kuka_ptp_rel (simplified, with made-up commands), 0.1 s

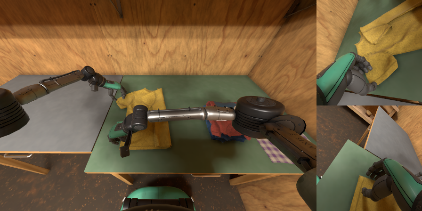R joints 77 15 -95 105 60 -49 14, 339 163 825, -1 0 -100, 16 99 0, 35, tips 15 21 124, 21 72 125, 4 72 125, -13 72 122, -28 74 109. L joints 85 39 -95 49 127 -56 -68, 636 252 823, 0 0 -100, -45 89 0, 34, tips 15 -22 124, 21 -71 125, 4 -71 126, -13 -72 121, -28 -74 109. Torso joints 242. Base. Head 0 40. Camera 139 0 1293, 68 0 -74, 0 -100 0

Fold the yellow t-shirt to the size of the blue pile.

L: PTP_REL {A1 -0.09, A2 0.23, A3 0.02, A4 0.30, A5 -0.05, A6 0.11, A7 0.02}
L: GRIP(34.3)
